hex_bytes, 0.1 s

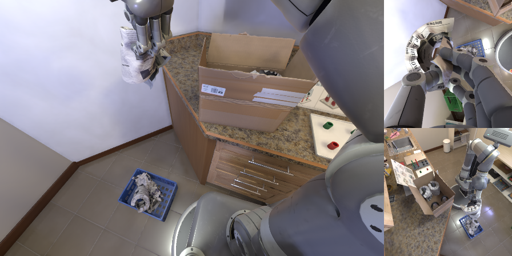R -120 173 403, -22 91 34, 66 40 -64, 0, tips 0 -5 175, 30 -6 174, 0 15 179, -30 -7 173. Base. Camera 1460, 0 81 59, 100 0 0

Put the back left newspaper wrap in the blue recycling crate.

7288529127B37D17BEFFF800800800800800800800800800800800800800800800
